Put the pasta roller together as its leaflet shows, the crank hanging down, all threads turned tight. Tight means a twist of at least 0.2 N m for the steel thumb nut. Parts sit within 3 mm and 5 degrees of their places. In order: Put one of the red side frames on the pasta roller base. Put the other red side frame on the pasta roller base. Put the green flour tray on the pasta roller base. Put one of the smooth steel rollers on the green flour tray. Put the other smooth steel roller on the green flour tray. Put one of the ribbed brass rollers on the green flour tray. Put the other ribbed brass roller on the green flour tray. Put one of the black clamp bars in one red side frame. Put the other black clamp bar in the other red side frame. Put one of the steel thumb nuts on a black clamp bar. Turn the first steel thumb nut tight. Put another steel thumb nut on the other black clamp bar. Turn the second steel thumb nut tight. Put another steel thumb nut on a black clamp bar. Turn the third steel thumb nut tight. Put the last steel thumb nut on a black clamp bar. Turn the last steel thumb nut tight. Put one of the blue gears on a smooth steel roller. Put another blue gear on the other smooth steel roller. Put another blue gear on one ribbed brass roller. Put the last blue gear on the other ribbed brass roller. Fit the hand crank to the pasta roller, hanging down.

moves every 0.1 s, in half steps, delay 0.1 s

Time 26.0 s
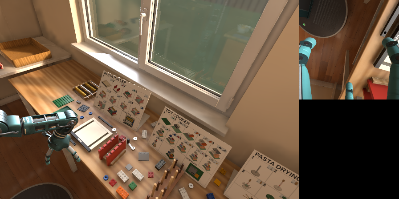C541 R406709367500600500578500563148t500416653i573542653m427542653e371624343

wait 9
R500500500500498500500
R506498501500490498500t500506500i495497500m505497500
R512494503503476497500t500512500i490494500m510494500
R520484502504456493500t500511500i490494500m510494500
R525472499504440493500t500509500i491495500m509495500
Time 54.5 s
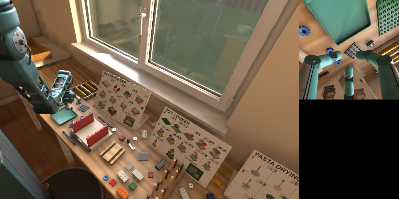C541 R385703457499594535494465593036t500474653i523513653m478513652e393638388

R469520475488412481500
R473520465482416482500
R482520459479426483500
R491520459478440487500
R498516463482458490500
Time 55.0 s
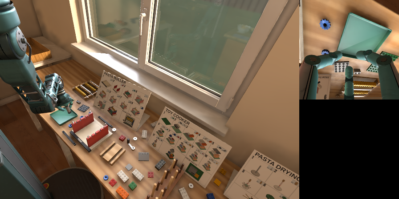C541 R379708449495598519432482571036t500474653i523513653m478513652e390638388

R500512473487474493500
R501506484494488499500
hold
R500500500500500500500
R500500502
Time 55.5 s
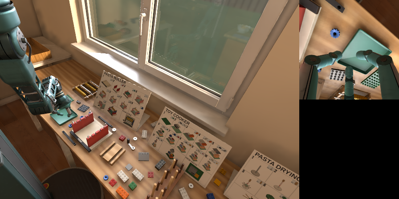C541 R379711443496599511420490559036t500474653i523513653m478513652e389638387

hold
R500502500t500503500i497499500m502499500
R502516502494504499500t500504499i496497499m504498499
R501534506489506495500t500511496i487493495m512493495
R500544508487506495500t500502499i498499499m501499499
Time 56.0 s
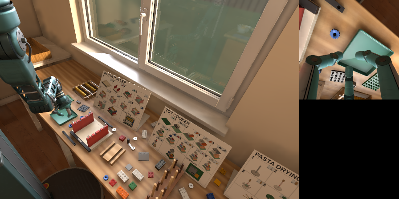C541 R379714444497600507421494562026t500479651i518510651m482511651e387636391

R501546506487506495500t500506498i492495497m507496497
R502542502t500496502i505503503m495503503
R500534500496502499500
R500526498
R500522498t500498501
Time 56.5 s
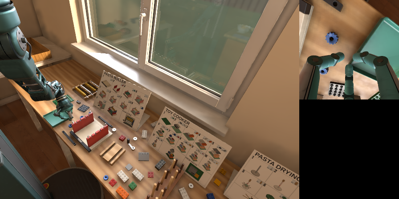C541 R379723445500600500423500564022t500478652i516509650m484509650e384631403

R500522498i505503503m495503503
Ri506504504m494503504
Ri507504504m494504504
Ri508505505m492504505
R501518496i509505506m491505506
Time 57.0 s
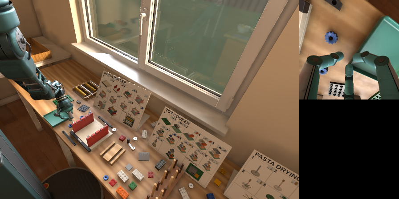C541 R379723445499600501423499564022t500477653i516509649m485509649e384630404

R499504494i510506506m490506506
R499488494500498498500i511506507m489506507
R499472494504496501500i511506505m489507505
R500460492510494502500m494503502
R501458488514492503500i497498498m503498498
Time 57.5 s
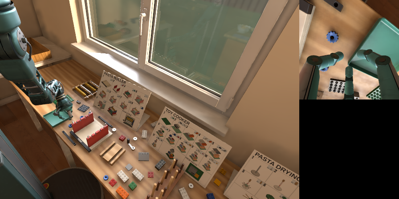C541 R379718444498600504422496562039t500477653i526515656m474515656e386635394

R499464487511492505500i494496497m506497497
R500480492507496504500
R500494500
hold
hold
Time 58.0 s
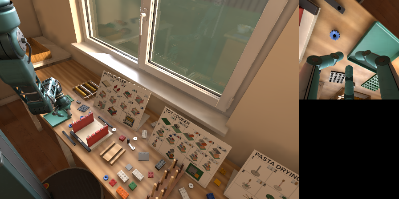C541 R379713443496599510420491559030t500477653i521512653m479512653e388638387

R500500500498492500500
R497498503498482498500
R491498512498466498500
R487498522498452498500
R483498531499442496500
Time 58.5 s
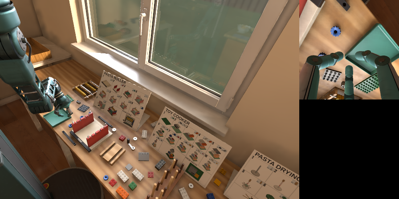C541 R378713445495600508410492543030t500477653i521512653m479512653e388637388

R480498535499434496500
R478498536497430495500
R478498536497428493500
R477498538499430494500
R480502536499430496500
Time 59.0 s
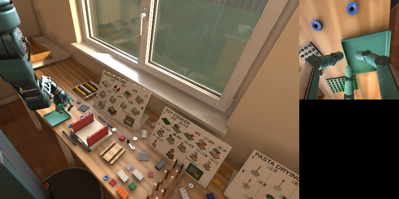C541 R371712455497600503403498475030t500477653i521512653m479512653e383635392

R480502536497432495500
R481504533499436496500
R485506523498446498500
R488508518498458498500
R494508511500472498500
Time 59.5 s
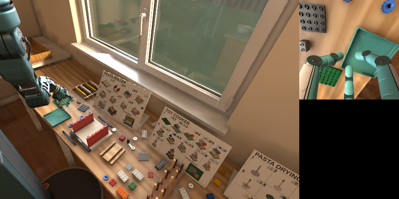C541 R367714463500600499430500428030t500477653i521512653m479512653e382634395

R497506505502484500500
R500504502500492500500
R500502500500498500500
R500500500
hold
R500500500500502500500
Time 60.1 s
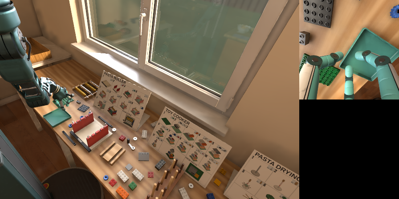C541 R366715464501600499436500423030t500477653i521512653m479512653e382634395

R501500496500508500500
R502498492502518502500
R503494484501534504500
R504492474501548506500
R503490466503558507500
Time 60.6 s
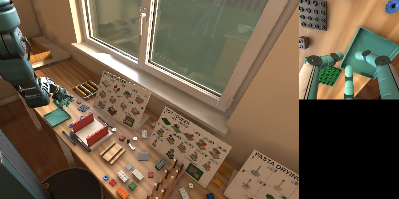C541 R367714462499600500426499433030t500477653i521512653m479512653e382635394

R505490460503566507500
R507490459502570509500
R507490459502570509500
R506490456502572509500
R506490456502572509500
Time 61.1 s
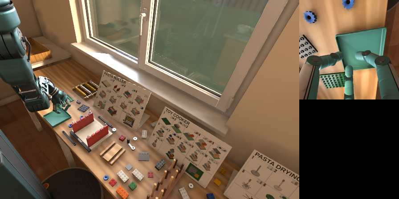C541 R368711451493600507400493494030t500477653i521512653m479512653e384637388

R505494458500568508500
R506496464500564508500
R505500470501554506500
R503504478501542504500
R501506486501528504500
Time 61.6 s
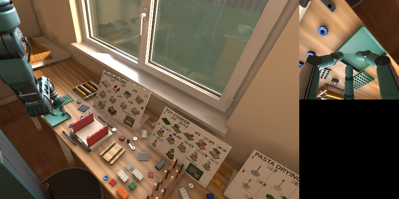C541 R369710441492599513412486546030t500477653i521512653m479512653e387638384

R501506494502518502500
hold
hold
hold
R500514502493502496500
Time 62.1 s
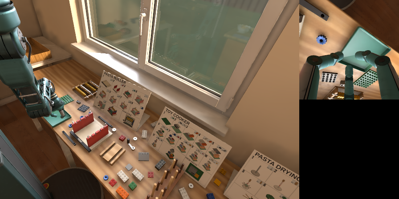C541 R370711440492599515421485559030t500477653i521512653m479512653e388639383

R500528502485506495500
R499538504481508492500
R499544504481506492500
R500542502487504493500
R500538500493502496500
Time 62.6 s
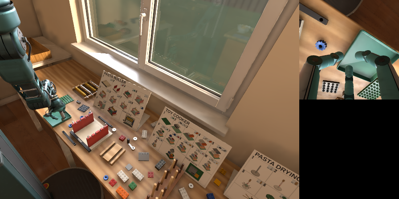C541 R370720440499600502423498564030t500477653i521512653m479512653e381633397

R500530498
R500522498
R500512498
hold
Ri499500500
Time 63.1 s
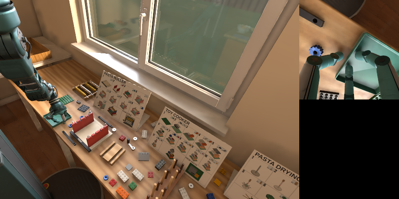C541 R370726440500600500424500565030t500477653i520512653m480512653e379630402

hold
Rt500503500i497498500m503498500
Rt500505500i495497500m504497500
Rt500505500
Rt500505500i495497500m504497500
Rt500505500i495497500m504497500
Rt500505500i495497500m504498500
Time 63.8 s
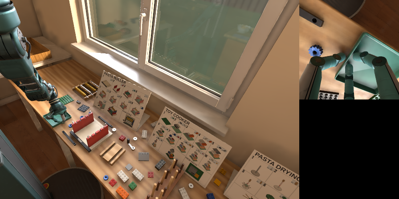C541 R369726440499600500424500564019t500483653i515509653m484509652e379630402

Rt500505500i495497500m504497500
Rt500501500i495497500m504497500
Ri495497500m504497500
Ri495497500m504497500
Ri496497500m504497500
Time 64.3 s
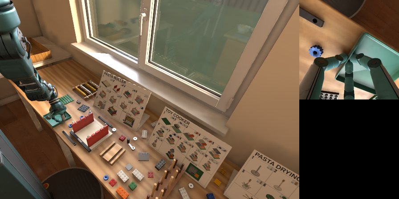C541 R370726440500600500424500564006t500486653i508505653m490506653e379630402

Ri499500500m505497500
Rt500507497i493496496m507496496
Rt500519490i479488484m520488485
Rt500528482i468481470m531482471
Rt500529480i465480466m533481467
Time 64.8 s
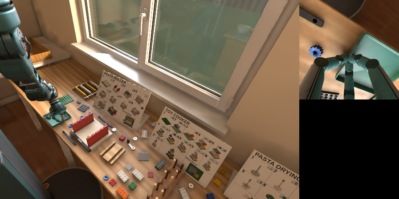C541 R370726440500600500424500564000t500489652i505503652m494503652e379630402

R500498500
R500488500
R500474498
R501462488500498500500
R499456477504494501500
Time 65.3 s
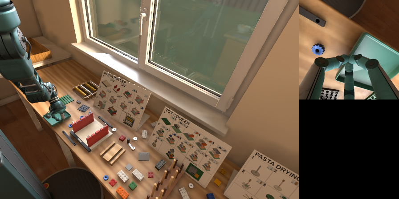C541 R370721439500600500423500564000t500490651i505503652m495503651e381633397

R492448490515484507500m532481469
R489440512526474512500
R495420523532464511500
R507400526533456507500
R522392521531454501500
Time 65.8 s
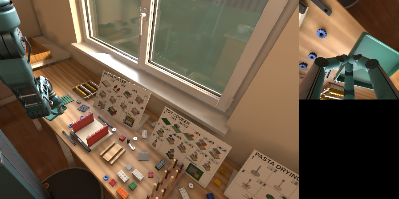C541 R368702442489597520410482539000t500490651i505503652m495503651e389640378

R538392514526454492500
R552394505518458482500
R560400499513462476500
R567406492508466473500
R572410487504472472500
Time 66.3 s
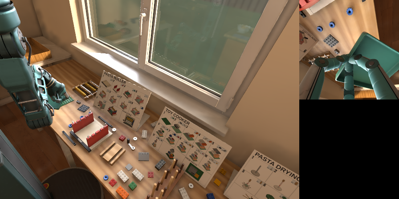C541 R383674443494595531400494500000t500490651i505503652m495503651e395641368

R574414480500476473500
R571422475495480474500
R565438475488484479500
R560458478483484486500
R563478483473480494500
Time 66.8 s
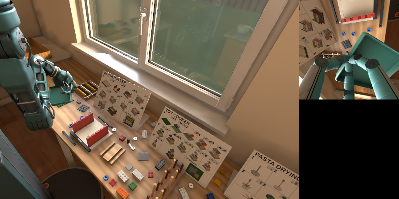C541 R402655436508597525403513481000t500490651i505503652m495503651e395641368

R571492483465476502500
R576500480465472511500
R579506475471470512500
R585510476482462506500
R587516476493456503500
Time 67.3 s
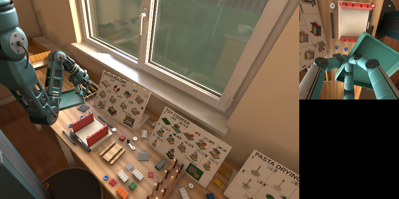C541 R420655431499600499410499456000t500490651i505503652m495503651e397641374

R569530466500458502500
R544544459502462500500
R521554470500472498500
R509564488500480498500
R508582508500486500500
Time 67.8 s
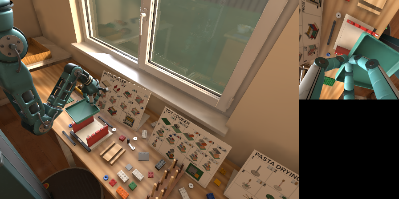C541 R434668423498600498431497428000t500490651i505503652m495503651e394641361

R512598521500490500500
R511602525500492500500
R507596524502494500500
R504580519502496498500
R501560513
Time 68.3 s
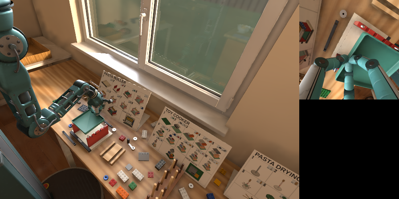C541 R436694429498600497436497423000t500490651i505503652m495503651e393641359

R500532508
R501510504500500500500
hold
hold
R500502500493500505500
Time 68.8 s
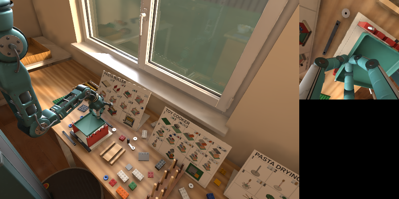C541 R436698430498600498436497423000t500490651i505503652m495503651e394641360

R502510502486502509500
R502530502486502507500
R502548502493500505500
R500556502498500502500
R500556500
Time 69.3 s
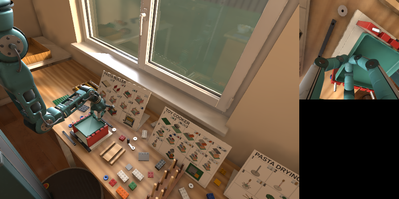C541 R436708430493599489436487424000t500490651i505503652m495503651e397641365

R498550498500500500500
R500540500
R502530500
R500522500
hold
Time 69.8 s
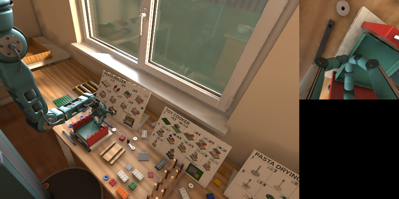C541 R436718430493599489436487424000t500490651i505503652m495503651e398641367

R500502500
hold
hold
hold
R500502500
R500506500498502502500
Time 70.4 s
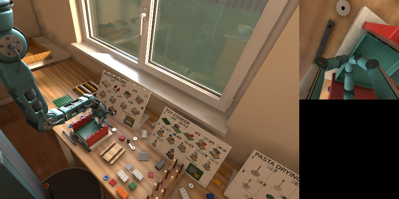C541 R436719430493599489436487424000t500490651i505503652m495503651e398641367

R500508500
R500508500
R500508500
R500506500
R500504500
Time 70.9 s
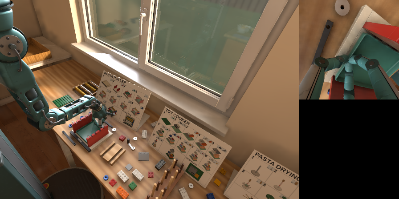C541 R436721430493599488436486425000t500490651i505503652m495503651e399641368

hold
hold
R500500500
hold
hold
hold
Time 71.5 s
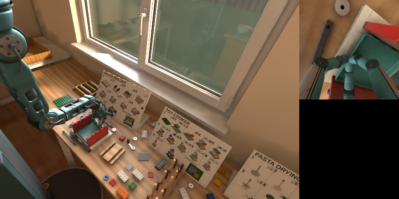C541 R436721430493599488436486425000t500490651i505503652m495503651e399641368

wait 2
Ri467481467
Rm531482468
Rt500520488i476486479m523487480
Rt500506497i494496495m506497495
Rt500499500i503502500m497502500
Rt500499500i504502500m496502500
Rt500499499i504502500m496502500
Rt500498499
Rt500494500i507504501m493504501
